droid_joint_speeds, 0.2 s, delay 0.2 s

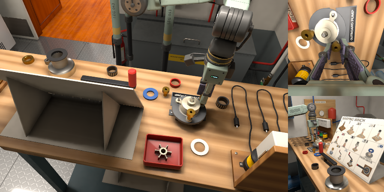R joints -87 104 79 97 75 99 83, 631 303 90, 0 0 -100, -100 9 0, 22. Torso joints 618. Base. Camera 1083 185 587, -63 -10 -77, -18 98 2

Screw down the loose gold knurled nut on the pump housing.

[0.01, -0.02, -0.01, -0.02, 0.02, 0.03, 2.02, 1.00, 0.000, 0.000, 0.000, 0.00]
